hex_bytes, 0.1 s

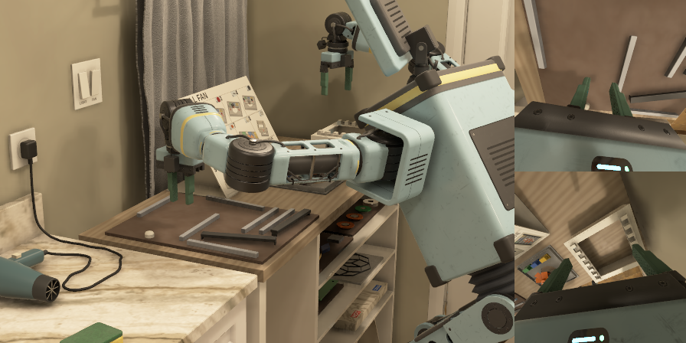R 256 492 2605, 0 100 0, 69 0 72, 110. L -183 626 1895, 1 100 0, 85 -1 -52, 36. Base. Camera 706, 0 28 96, 100 0 0

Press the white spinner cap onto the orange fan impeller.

8008008008008008000006EE7D4825800800800ABF800800800
